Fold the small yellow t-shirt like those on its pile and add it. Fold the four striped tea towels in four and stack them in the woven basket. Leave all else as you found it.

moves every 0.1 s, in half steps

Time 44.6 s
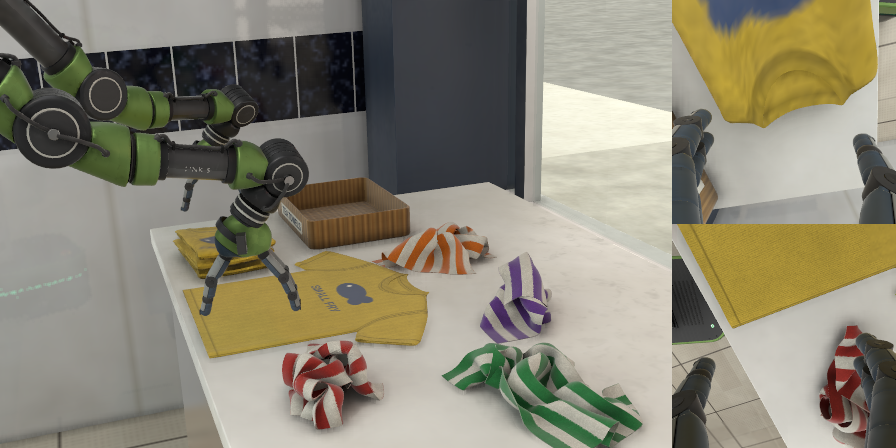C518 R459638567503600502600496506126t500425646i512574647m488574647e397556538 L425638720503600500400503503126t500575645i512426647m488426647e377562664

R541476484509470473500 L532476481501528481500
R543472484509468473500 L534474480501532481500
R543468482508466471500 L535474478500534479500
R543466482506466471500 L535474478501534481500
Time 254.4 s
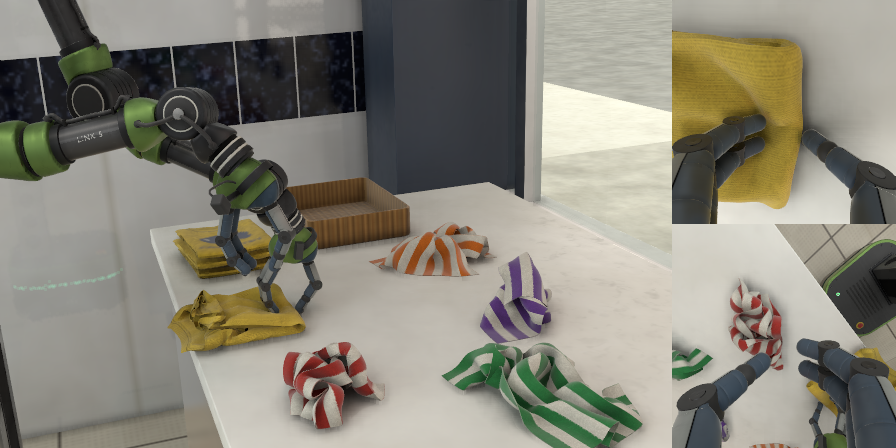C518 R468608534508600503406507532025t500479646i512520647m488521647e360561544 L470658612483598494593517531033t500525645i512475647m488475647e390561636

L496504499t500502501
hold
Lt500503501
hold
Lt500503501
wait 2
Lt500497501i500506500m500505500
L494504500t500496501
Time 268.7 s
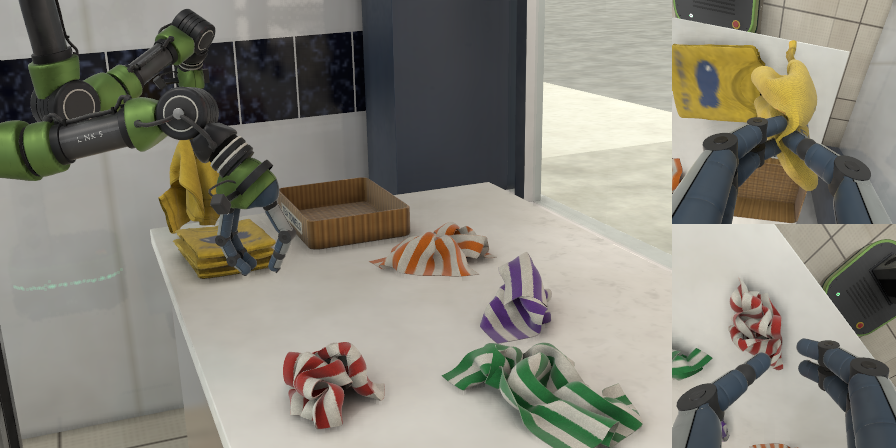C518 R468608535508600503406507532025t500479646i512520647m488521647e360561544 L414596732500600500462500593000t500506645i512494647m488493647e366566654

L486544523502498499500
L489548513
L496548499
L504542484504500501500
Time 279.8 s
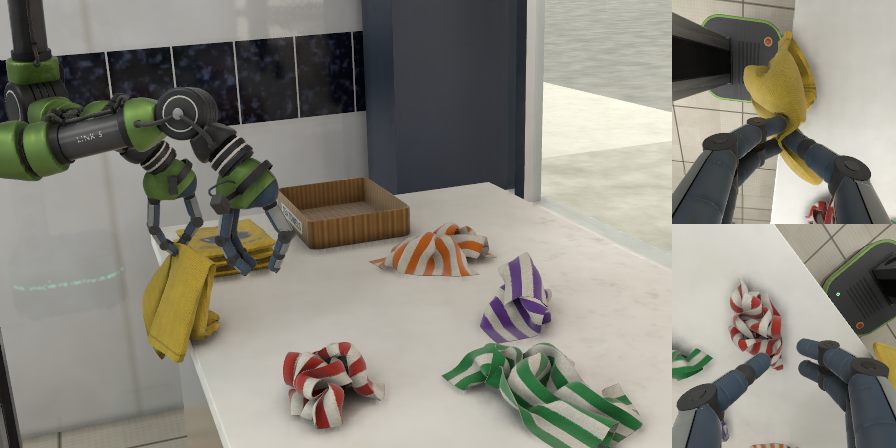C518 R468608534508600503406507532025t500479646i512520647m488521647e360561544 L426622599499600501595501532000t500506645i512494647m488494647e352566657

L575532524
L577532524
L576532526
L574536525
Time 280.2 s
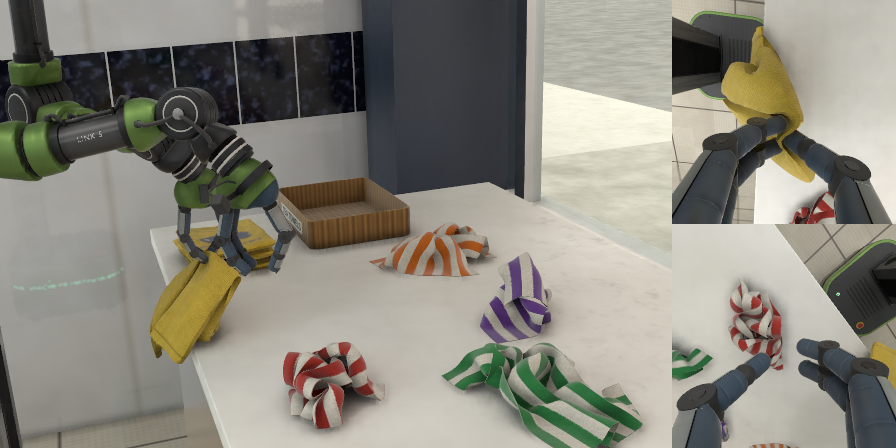C518 R468608534508600503406507532025t500479646i512520647m488521647e360561544 L438627602499600501595501532000t500506645i512494647m488494647e355567651

L572540525
L569546524
L571546522
L569548522
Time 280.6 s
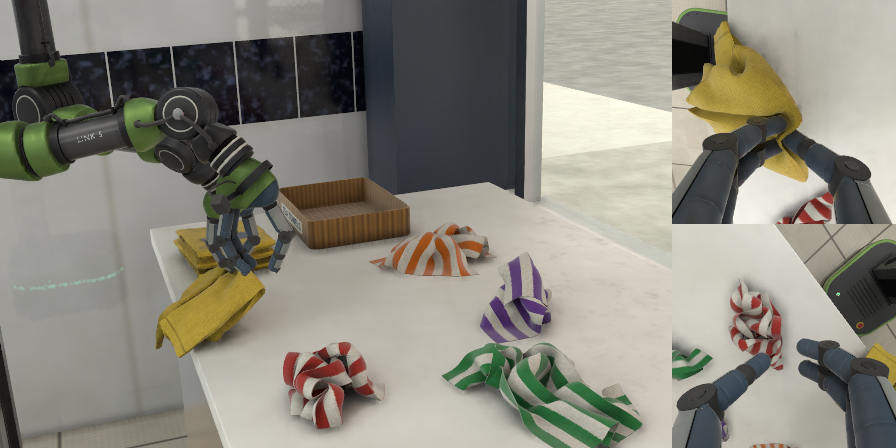C518 R468608534508600503406507532025t500479646i512520647m488521647e360561544 L449634606499600501595501532000t500506645i512494647m488494647e361567647

L569548522
L569548524
L567548525500500500500
L567548525499500502500
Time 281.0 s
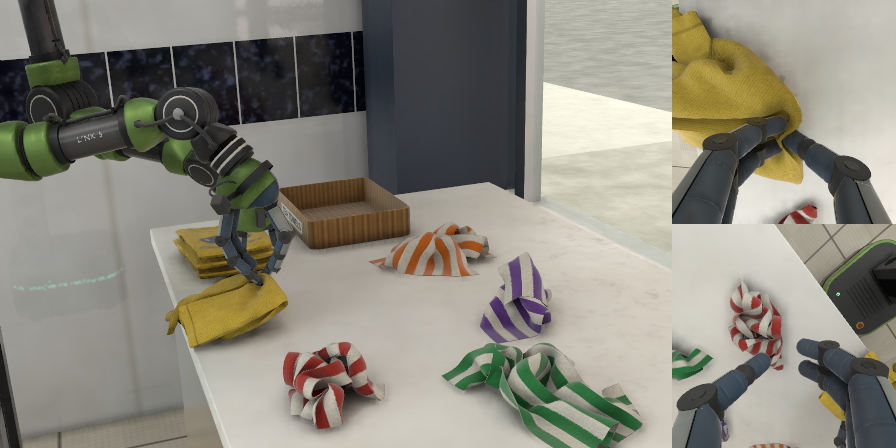C518 R468608534508600503406507532025t500479646i512520647m488521647e360561544 L460642609499600501595501532000t500506645i512494647m488494647e370566642

L567550523497500505500
L567550523498500507500
L564552521496500507500
L565552523496500507500
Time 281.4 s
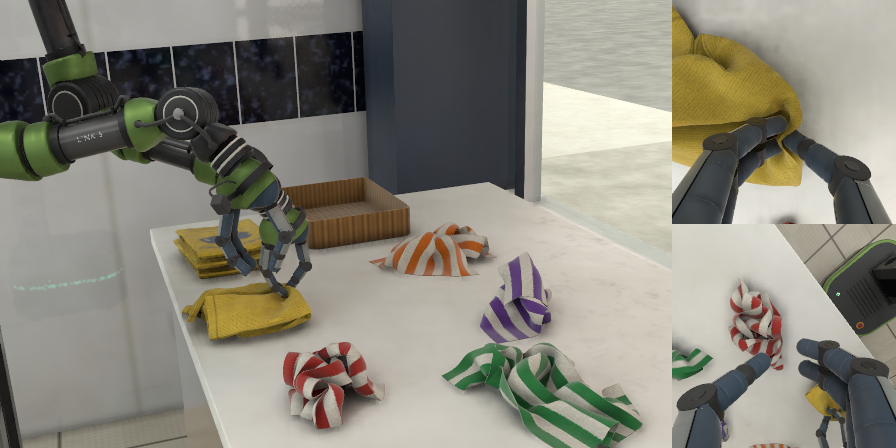C518 R468608534508600503406507532025t500479646i512520647m488521647e360561544 L471650613495600499595505532000t500506645i512494647m488494647e382564638

L562548522496500507500
L544534517
hold
L507506504
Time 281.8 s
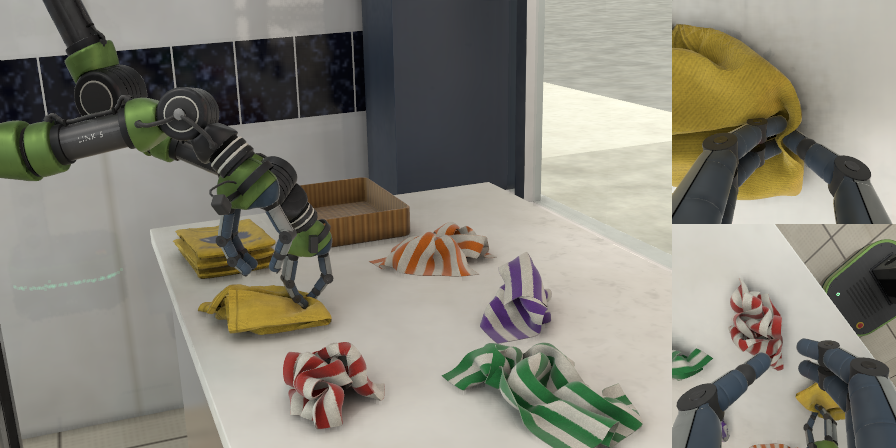C518 R468608534508600503406507532025t500479646i512520647m488521647e360561544 L479657615491600497594509532000t500506645i512494647m488494647e394560636

hold
hold
hold
hold
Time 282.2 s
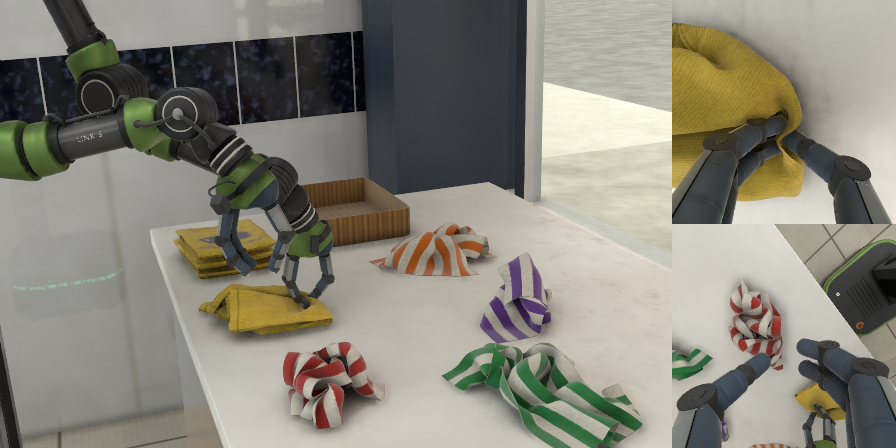C518 R467608534508600503406507532025t500479646i512520647m488521647e360561544 L479657615492600497595509532000t500506645i512494647m488494647e394560636

hold
L498502501
L499502502
hold
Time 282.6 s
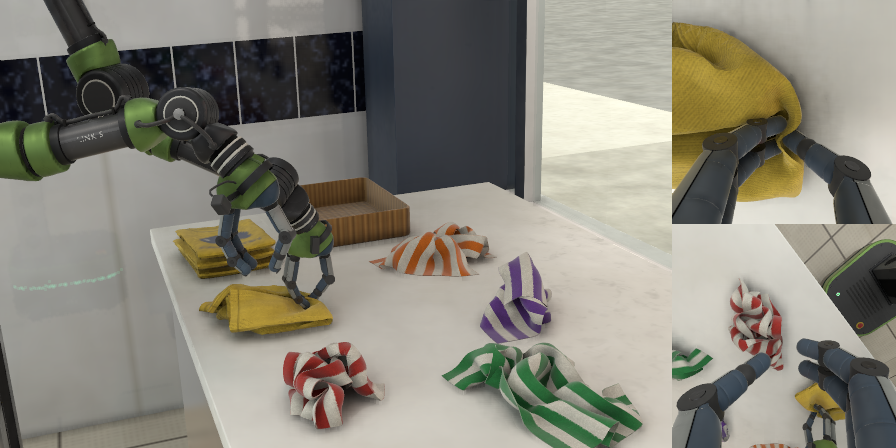C518 R468608534508600503406507532025t500479646i512520647m488521647e360561544 L479657615492600498595509532000t500506645i512494647m488494647e395560636

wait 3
Lt500477487i500519490
Lt500487492i500511494m500510494
L498498501t500505498i500494498m500494498
Lt500518501i500483500m500483500
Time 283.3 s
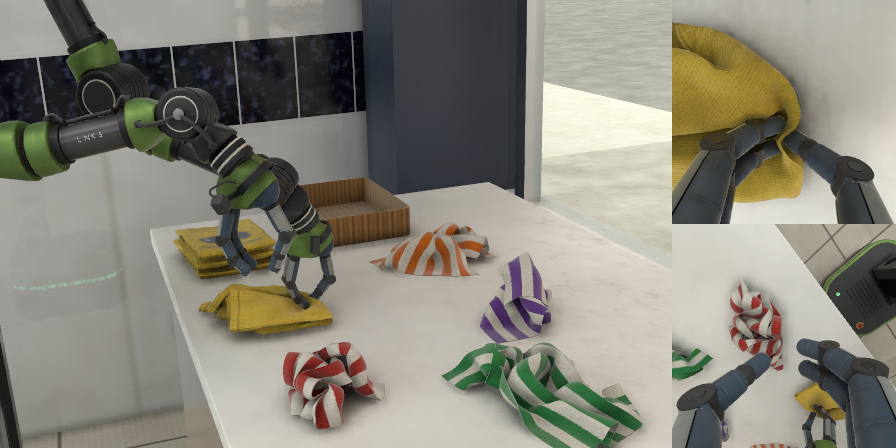C518 R468608534508600503406507532025t500479646i512520647m488521647e360561544 L479657616492600497595509532000t500509644i512492646m488491645e395560636

Lt500520501i500481500m500481500
Lt500517502i500484501m500483501
Lt500507500i500492500m500493500
Li500498500
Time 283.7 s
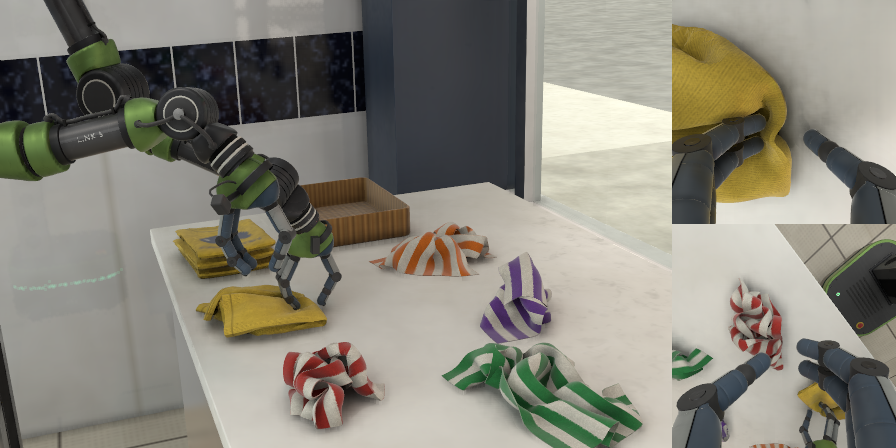C518 R468608534508600503406507532025t500479646i512520647m488521647e360561544 L479657616492600498595509531034t500526645i512475646m488474646e395560636

hold
Lt500499500
L500498500
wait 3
L498496501
hold
L498496501
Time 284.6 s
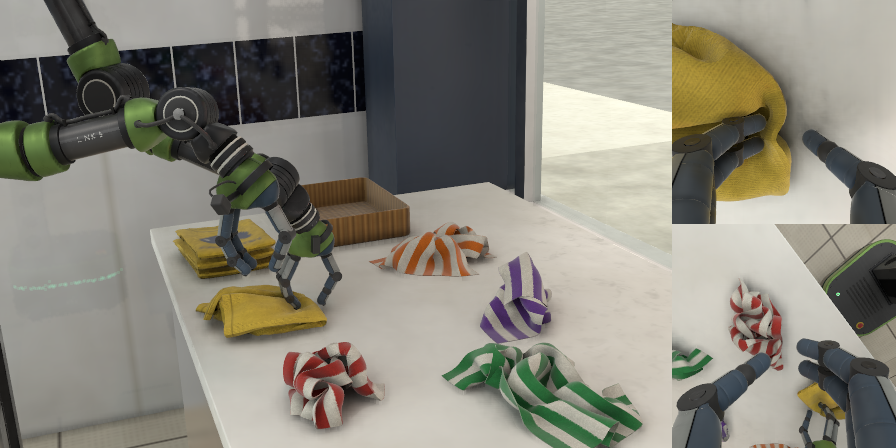C518 R468608534508600503406507532025t500479646i512520647m488521647e360561544 L480657615492600497595509531034t500526645i512475646m488474646e395560636

hold
hold
L500498500
L500496500
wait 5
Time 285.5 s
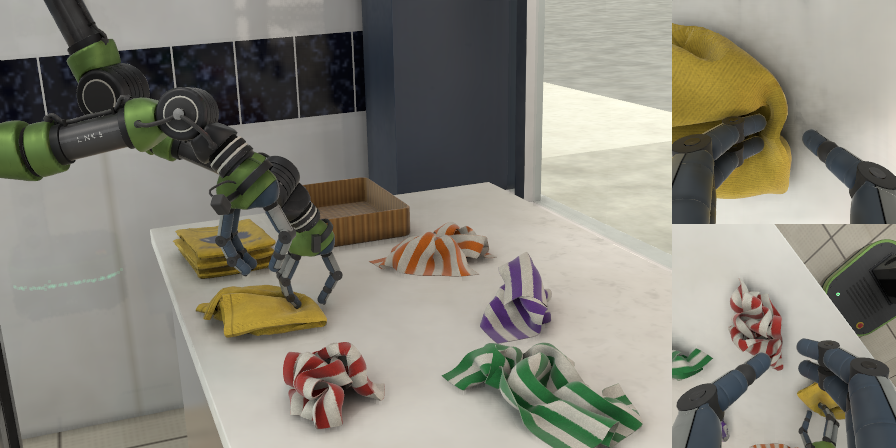C518 R468608534508600503406507532025t500479646i512520647m488521647e360561544 L480656615492600497595509531034t500526645i512475646m488474646e395560636

L496498501
hold
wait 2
L501464502501502498500
L500430506503502495500
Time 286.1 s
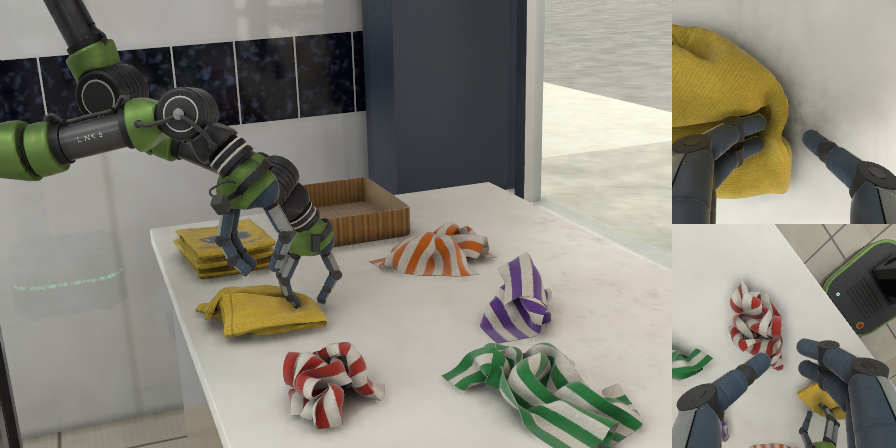C518 R468608534508600503406507532025t500479646i512520647m488521647e360561544 L480655616492600498595508531034t500526645i512475646m488474646e394560636

L493412525502498493500
L482414547503494495500
L474424570501490496500
L470430583501488498500
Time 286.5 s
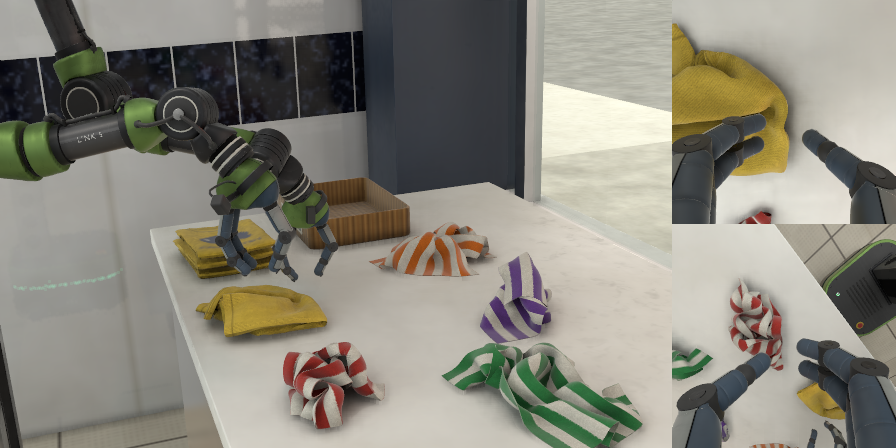C518 R468608534508600503406507532025t500479646i512520647m488521647e360561544 L479642621495600499594505533034t500526645i512475646m488474646e385563640

L468436592501488498500
L467436595501488498500
L467438595501486498500
L466438593501486498500
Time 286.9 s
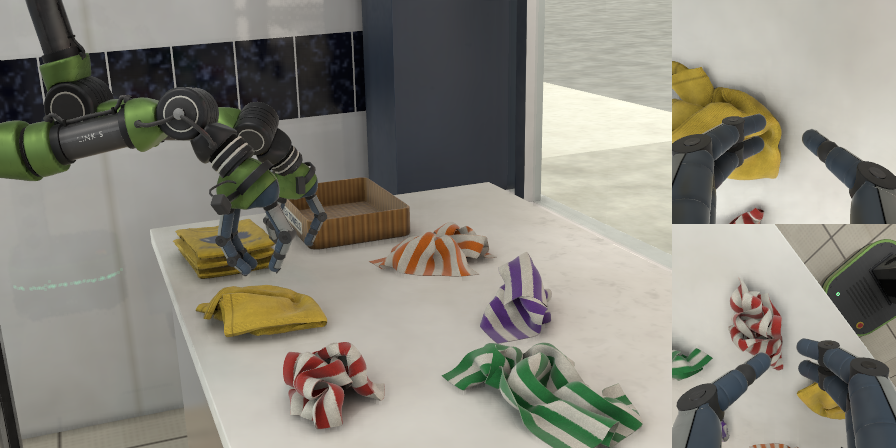C518 R468608534508600503406507532025t500479646i512520647m488521647e360561544 L474632635497600499592503540034t500526645i512475646m488474646e375566644

L466438593503486497500
L466438593503488497500
L466438593504488499500
L466438593502486499500
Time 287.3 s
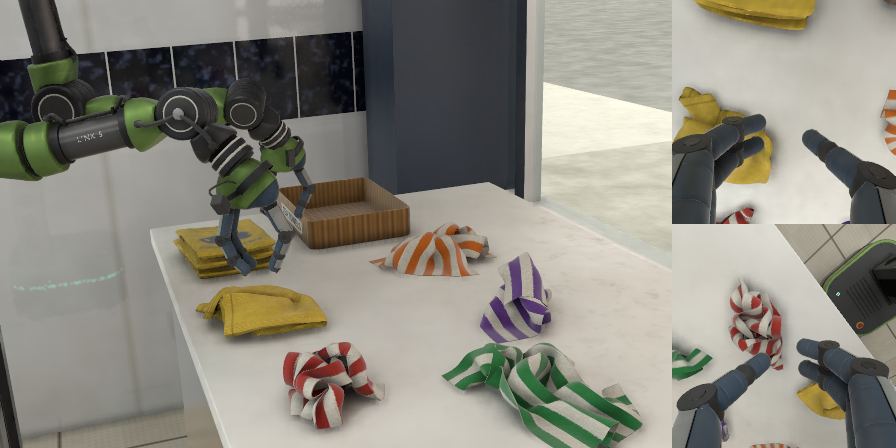C518 R468608534508600503406507532025t500479646i512520647m488521647e360561544 L469623650499600500589501546034t500526645i512475646m488474646e368567647

L466436593501486498500
L467440588501486498500
L477456565
L484474538
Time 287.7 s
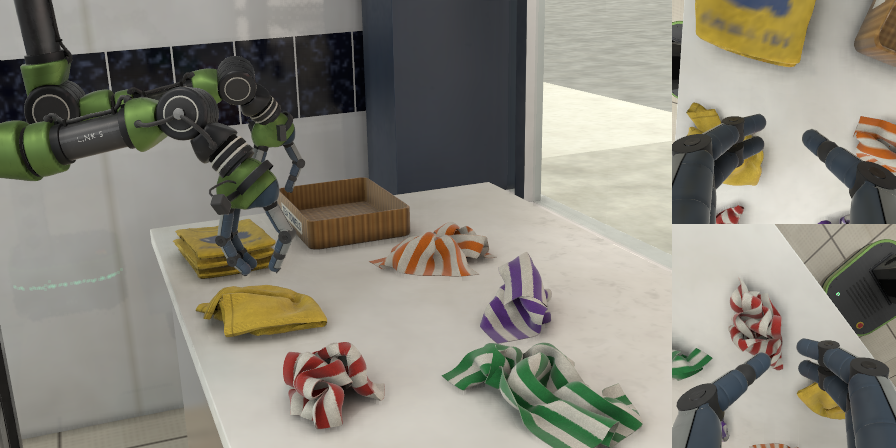C518 R468608534508600503406507532025t500479646i512520647m488521647e360561544 L465614663500600500585500552034t500526645i512475646m488474646e364567647

hold
hold
hold
hold
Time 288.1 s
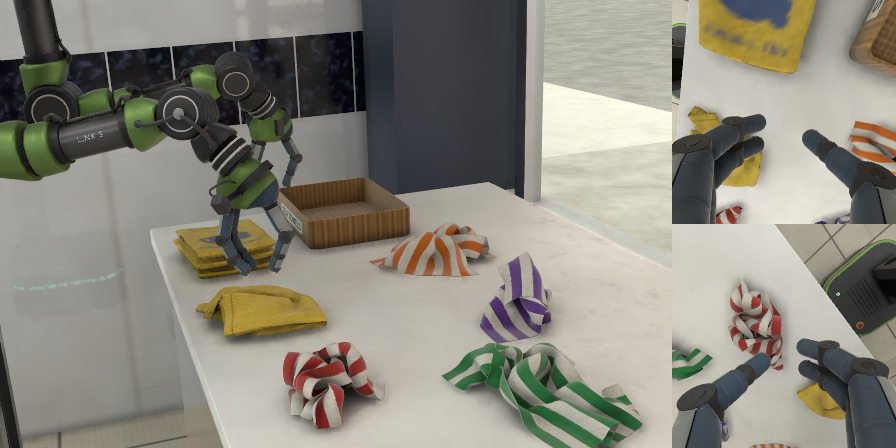C518 R468608534508600503406507532025t500479646i512520647m488521647e360561544 L464613665500600500585500553034t500526645i512475646m488474646e363567647

R486510508500502500500 L477510471501492498500
R474520518500504500500 L455522442501484498500
R464530527500506500500 L434532415501476496500
R460534528502506499500 L426534407501474496500
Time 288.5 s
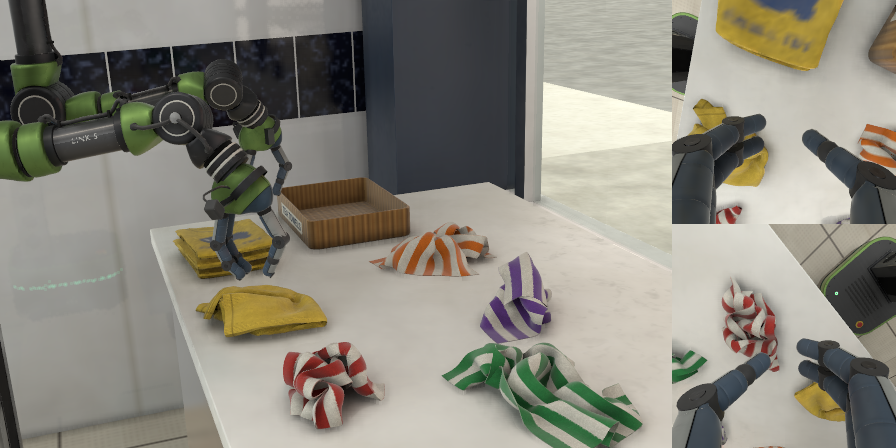C518 R464611537508600502406507534025t500479646i512520647m488521647e358560542 L458616657501600501580499560034t500526645i512475646m488474646e358567647

R458534528502506499500 L425534403502472493500
R461536530502506499500 L425536405502472493500
R459536532500506500500 L427536404500472494500
R458538535501506498500 L427538404500470492500
